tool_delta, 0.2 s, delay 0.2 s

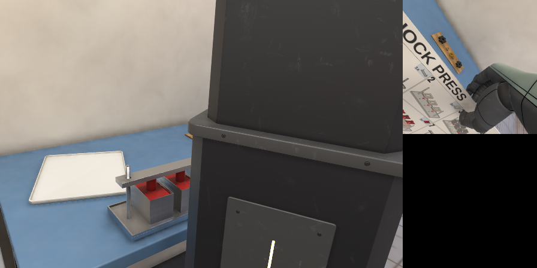R 310 196 1122, 39 91 13, -61 15 78, 30, tips 19 32 149, 31 81 150, 8 81 150, -13 49 80. Base. Camera 448, 2 33 94, 100 -6 0

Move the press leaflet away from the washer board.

R501500501500500500496t500504500i500497500m500496500r500500500 B500500500
